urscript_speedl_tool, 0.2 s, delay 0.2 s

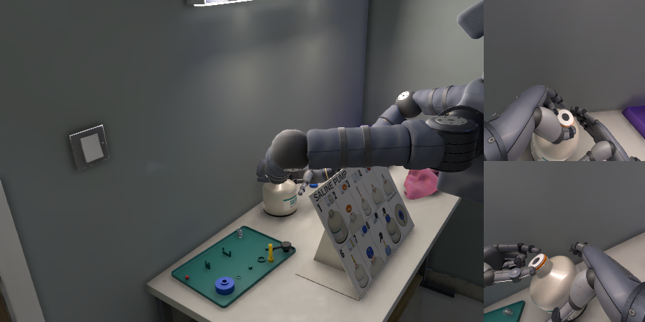R 123 689 1350, -83 39 -41, -44 0 90, 96, tips 15 -30 113, 21 123 113, 4 123 114, -13 124 110, -29 119 91. L 93 621 1331, 49 54 68, 80 2 -60, 27, tips 15 -17 125, 15 -76 126, 6 -43 74, -10 -41 66, -21 -39 59. Base. Camera 775, -2 40 92, 100 6 0

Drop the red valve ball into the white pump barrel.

speedl(in_tool([0.000, 0.000, 0.000, 0.00, 0.00, 0.00]), a=5) # right
rq_move(0) # right
set_thumb([0.000, 0.000, 0.000]) # right
set_index([0.000, 0.000, 0.000]) # right
set_middle([0.000, 0.000, 0.000]) # right
set_ring([0.000, 0.000, 0.000]) # right
set_little([0.000, 0.000, 0.000]) # right
speedl(in_tool([0.009, -0.001, -0.083, -0.04, -0.30, 0.03]), a=5) # left
rq_move(203) # left
set_thumb([-0.001, -0.038, 0.000]) # left
set_index([0.000, 0.037, 0.000]) # left
set_middle([0.000, 0.000, 0.000]) # left
set_ring([0.000, 0.000, 0.000]) # left
set_little([0.000, 0.000, 0.000]) # left
set_base([0.000, 0.000, 0.00])
